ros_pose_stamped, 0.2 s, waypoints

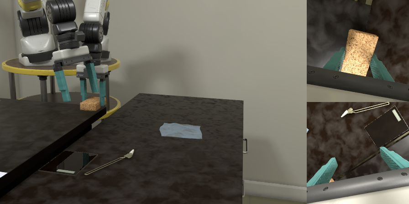R 724 -165 178, 18 15 -97, 39 -92 -7, 110. L 540 -53 94, 0 0 -100, 70 71 0, 61. Camera 1786 -539 433, -83 50 -25, 51 86 2
right_pose: {position: {x: 0.7241, y: -0.1654, z: 0.1778}, orientation: {x: -0.974, y: -0.194, z: -0.104, w: 0.055}}
right_gripper: {position: 0.1100}
left_pose: {position: {x: 0.5397, y: -0.0531, z: 0.0939}, orientation: {x: 0.381, y: 0.925, z: 0.002, w: 0.001}}
left_gripper: {position: 0.0608}

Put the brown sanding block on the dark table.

right_pose: {position: {x: 0.7528, y: -0.1681, z: 0.1710}, orientation: {x: -0.967, y: -0.216, z: -0.118, w: 0.060}}
left_pose: {position: {x: 0.4969, y: -0.1035, z: 0.0732}, orientation: {x: 0.389, y: 0.921, z: 0.002, w: 0.002}}
left_gripper: {position: 0.0510}
